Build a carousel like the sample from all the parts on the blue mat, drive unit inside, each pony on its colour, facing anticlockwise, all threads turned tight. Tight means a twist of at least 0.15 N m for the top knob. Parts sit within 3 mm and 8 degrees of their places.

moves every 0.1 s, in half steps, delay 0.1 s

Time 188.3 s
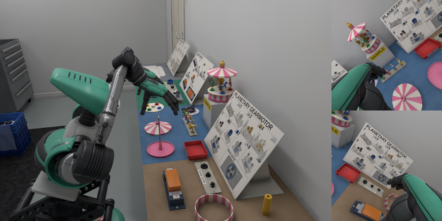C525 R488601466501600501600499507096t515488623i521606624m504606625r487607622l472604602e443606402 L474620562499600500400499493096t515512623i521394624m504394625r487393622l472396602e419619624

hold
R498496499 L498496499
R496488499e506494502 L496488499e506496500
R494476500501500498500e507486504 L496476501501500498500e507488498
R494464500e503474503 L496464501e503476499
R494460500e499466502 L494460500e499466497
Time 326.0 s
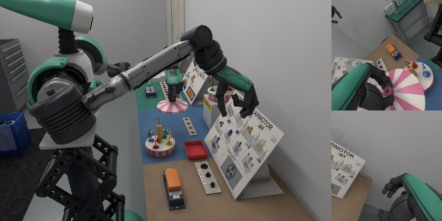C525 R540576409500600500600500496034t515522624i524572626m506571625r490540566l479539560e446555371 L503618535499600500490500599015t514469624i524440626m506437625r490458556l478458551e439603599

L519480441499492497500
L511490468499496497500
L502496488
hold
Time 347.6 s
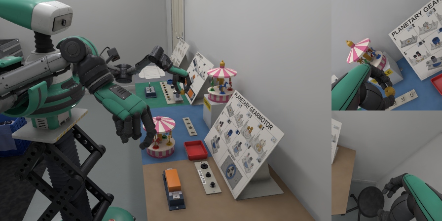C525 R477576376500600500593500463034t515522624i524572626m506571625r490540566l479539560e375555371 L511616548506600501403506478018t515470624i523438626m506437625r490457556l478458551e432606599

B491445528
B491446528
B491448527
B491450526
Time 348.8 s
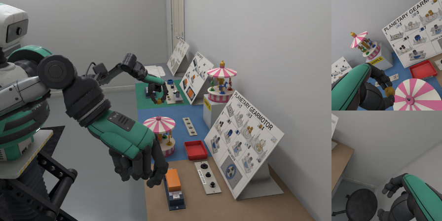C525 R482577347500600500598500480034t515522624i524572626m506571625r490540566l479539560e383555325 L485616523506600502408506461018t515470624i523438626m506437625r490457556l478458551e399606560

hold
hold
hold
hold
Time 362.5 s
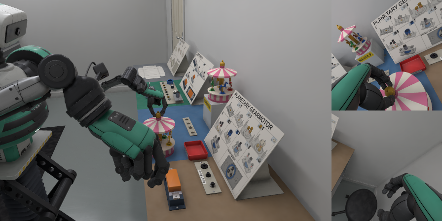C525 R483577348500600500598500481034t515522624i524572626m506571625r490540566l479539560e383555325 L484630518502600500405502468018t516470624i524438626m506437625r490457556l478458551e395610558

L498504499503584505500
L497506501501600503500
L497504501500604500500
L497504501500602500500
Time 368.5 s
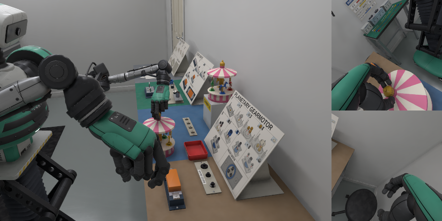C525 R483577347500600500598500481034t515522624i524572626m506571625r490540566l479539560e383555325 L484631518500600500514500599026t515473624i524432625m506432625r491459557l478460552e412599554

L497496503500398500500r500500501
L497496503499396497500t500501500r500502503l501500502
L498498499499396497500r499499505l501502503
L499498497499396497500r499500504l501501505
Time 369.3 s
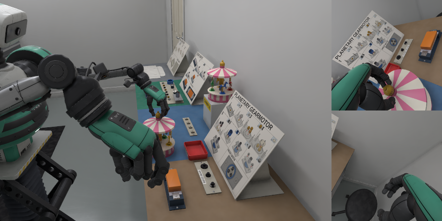C525 R483576348500600500598500481034t515522624i524572626m506571625r490540566l479539560e383555325 L484631519500600500403500526027t515474624i524432625m506432625r490460564l479461558e389598568

L503498499499396497500r500500502
L503498499501396498500r500500502
L503498499500396500500
L502498501500414500500t500496500i500505500m500504500
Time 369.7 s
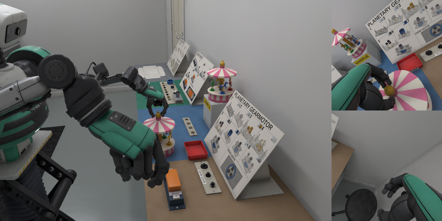C525 R483577348500600500598500481034t515522624i524572626m506571625r490540566l479539560e383555325 L484630518501600499411500455027t515474624i524432625m506432625r490460566l479461560e397607559

L500498500502446501500
L498500499501474503500t500496500i500505500m500504500
L498500499501494503500t500501500m500504500
L500502500501508503500i500500499m500504500
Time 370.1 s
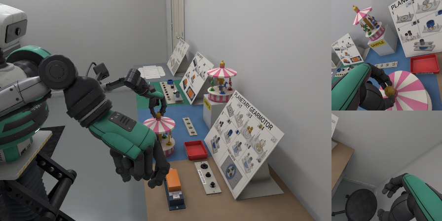C525 R483577348500600500598500481034t515522624i524572626m506571625r490540566l479539560e383555325 L484630518501600500425501434020t515472624i524436626m506436625r490460566l479461560e403610554

L500506500502522501500t500497500i500502500m501500500
L498508499500548500500t501491498i499504499m500502499r500499498l500500498e466478539
L496506499499582502500t501487497i499507499m500504498r500500497l501500497
L496502501501604503500t501489497r500500497
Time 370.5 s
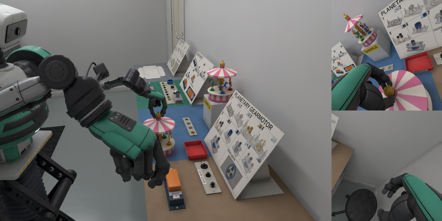C525 R483577347500600500598500481034t515522624i524572626m506571625r490540566l479539560e383555325 L484631518500600500408500462018t515470624i524437626m506437625r490460564l479461558e397606561

L496502501500614500500t501489497i499507498m500505498r500500497l501499497
L497502501500614500500t500490497i499508497r500500497
L497502501500612500500r500500497l500500498
L499502502499610502500r500500497l500500498
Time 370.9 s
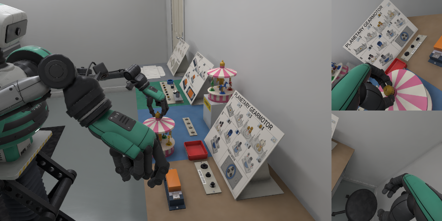C525 R483577348500600500598500481034t515522624i524572626m506571625r490540566l479539560e383555324 L484631518500600501408500539017t515470624i524437625m506437625r490460561l479460555e389597569

L501502503497610501500
L501502503497612501500r500499497l500499498
L501504503499614502500
L500502500499616502500
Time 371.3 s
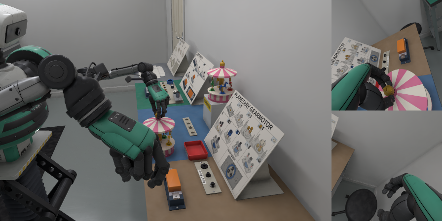C525 R483577347500600500598500481034t515522624i524572626m506571625r490540566l479539560e383555325 L484631519500600500462500592017t515470624i524437625m506437624r490459557l479460553e399599563

L501502498499616502500r500499499l500499499
L499502497499598502500t500494499i499504499m500503499
L499502497502562501500t500499500i500501500m500501500r500500501l500500501
L498500499502530501500t501500500i500499500m500499500r500501501l500501501
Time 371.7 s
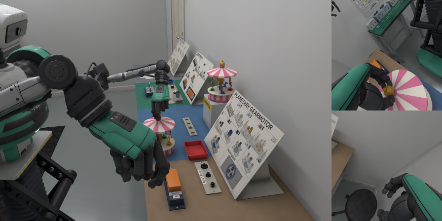C525 R483577347500600500598500481034t515522624i524572626m506571625r490540566l479539560e383555325 L484631518500600499527501596019t515471624i524437625m506437624r490458557l478459552e414597553

Lt500501500i500498500m500498500
Lt500501500i500497500m500497500
hold
Lm500498500
L500500500500482500500m500499500
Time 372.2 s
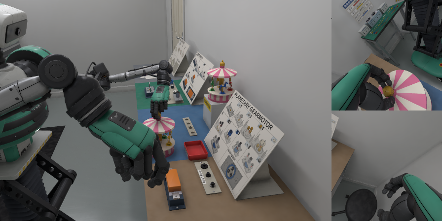C525 R483577348500600500598500481034t515522624i524572626m506571625r490540566l479539560e383555325 L484631518500600500531500595023t515473624i524434625m506434625r490459558l478460553e415597552

L499500502500444500500
L499498504500412500500
L497496503499398497500i500499500
L497496501499396497500t500501500m500499500r500500503l500500502
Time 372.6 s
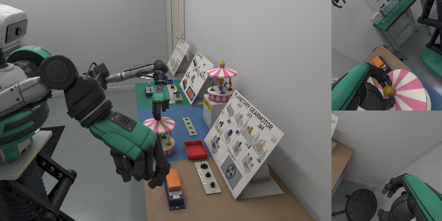C525 R483577348500600500598500481034t515522624i524572626m506571625r490540566l479539560e383555325 L484631519499600500489500599024t515473624i524434625m506434625r490459558l478460553e404600560

L497498501499396497500
L498498499499396497500r500500503
L499496497499398497500l501500501
L501496498499398497500m500501500
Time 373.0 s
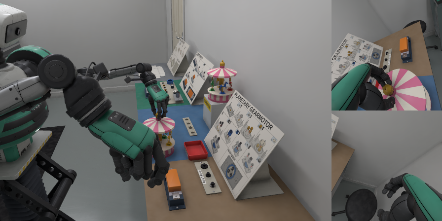C525 R483577347500600500598500481034t515522624i524572626m506571625r490540566l479539560e383555325 L484631519500600500425499566026t515474624i524433625m506432625r490460561l478460555e390597568

L501498498499398497500
L501498498498396499500l500501501
L501498496498396499500
L503498499501396498500
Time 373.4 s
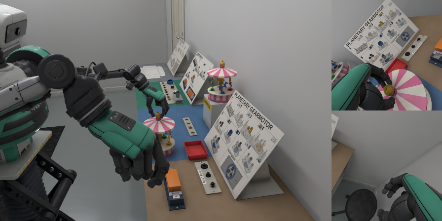C525 R483576348500600500598500481034t515522624i524572626m506571625r490540566l479539560e383555325 L484631518500600499400500500026t515474624i524433625m506433625r490460561l479460556e392600566

L503496499501396498500r500500502l500500501
L503496499500412500500t500495500i499505500m500504500r500500505l501500504
L501498498501442503500
L500500500501472503500t500495500i500505500m500504500
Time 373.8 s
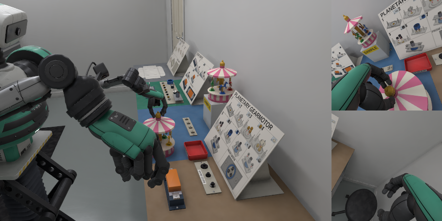C525 R483577348500600500598500481034t515522624i524572626m506571625r490540566l479539560e383555325 L484630518501600499420501439022t515472624i524435625m506435625r491460565l479461558e402608556

Lt501501500i501500500m500504500
L499502502502506501500t501496499i500501500m500501500e497492508
L498506499502522501500t502491498i499504499m500502499r500500498l500500498
L498506499500546500500t501489497r500500497
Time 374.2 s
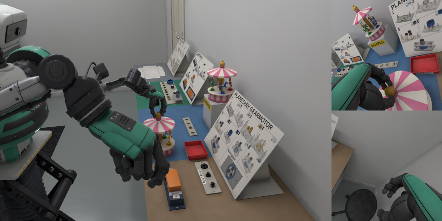C525 R483576348500600500598500481034t515522624i524572626m506571625r490540566l479539560e383555325 L484630518501600501423501436020t515472625i524436626m506437625r490460566l479461560e402607556

L498506499499578502500t501489497i499505498m500503498l500500497
L497506501501602503500t501489497i499506498m500504498r500500497
L496506501501614503500t501488497i499507498m500505498r499500497l501500497
L497506501499614502500
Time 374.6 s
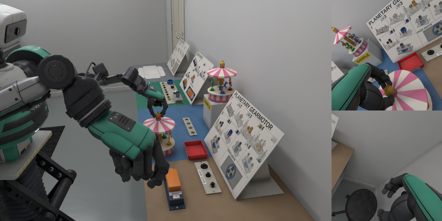C525 R482577348500600500598500481034t515522624i524572626m506571625r490540566l479539560e383555325 L484631518500600501401500488018t515469624i524436625m506437624r491460563l479461557e392599567

L497504501497612501500r500500497l501499498
L499504502498610499500t501490497l500500498
L499506502498608499500
L499506502499610502500r500499497l500500498
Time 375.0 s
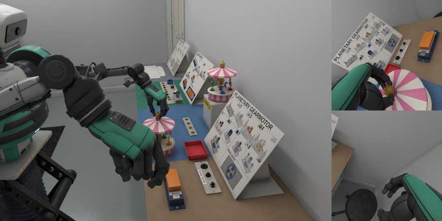C525 R483577347500600500598500481034t515522624i524572626m506571625r490540566l479539560e383555324 L484631519500600501421500561018t515469624i524436625m506436624r490460560l479460554e392596568

L499506502499612502500
L500506500499614502500
L501506498499616502500r499499499l500499499
L499506497501606503500t500493498i499505499m500504499r500499499
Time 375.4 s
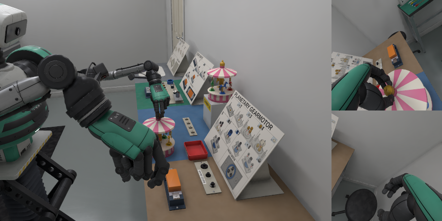C525 R483577347500600500598500481034t515522624i524572626m506571625r490540566l479539560e383555325 L484631519501600500487500599018t515469624i524436625m506437624r490459557l479460552e407598558

L499504497501572503500t500498500i500501500m500501500r501500500l500500501
L498504499501538503500t501500500i500499500m500499500r500501501l500501501
L497504501500514500500t501500500i500498500m500498500
L497504501500504500500t500501500i500497500m500497500
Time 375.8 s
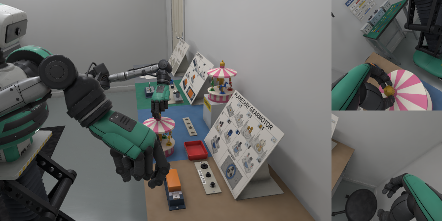C525 R483577347500600500598500481034t515522624i524572626m506571625r490540566l479539560e383555325 L484631518500600500531500595020t515471624i524436625m506436624r491459557l478460552e415597552

Li500497500m500497500
hold
L500500500500488500500
L500500500500452500500m500501500
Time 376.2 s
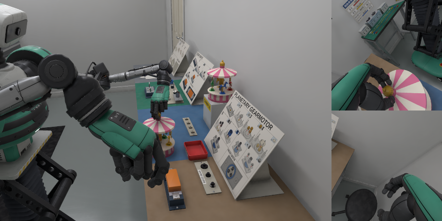C525 R483577348500600500598500481034t515522624i524572626m506571625r490540566l479539560e383555325 L484631518500600500531501595024t515472624i524433625m506433624r490459558l478460553e415597552

L499498502500418500500m500501500
L497496503500400500500
L495496503499396497500e415494560
L496498501499396497500t500501500m500499501r500500502l501500502
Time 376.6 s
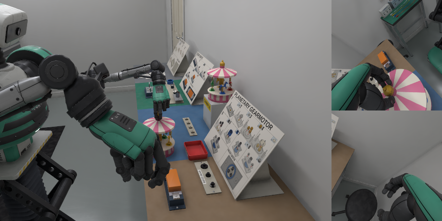C525 R483577348500600500598500481034t515522624i524572626m506571625r490540566l479539560e383555325 L484631519499600501474499597024t515472624i524432625m506433625r490459558l478460553e400599563

L498498499499398497500
L499496497499398497500
L499496496499396497500m500501499r500500501
L499496496499396497500
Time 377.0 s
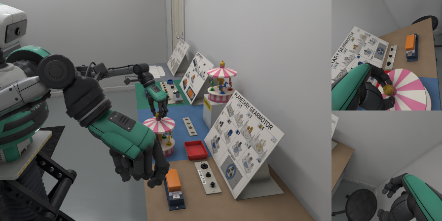C525 R483577347500600500598500481034t515522624i524572626m506571625r490540566l479539560e383555325 L484631519500600501417499555026t515473624i524432625m506432625r490459560l479460554e389594570

L501498498499398497500
L501498498499398497500
L503498499498396499500
L503498499500396500500r500500502l500500502
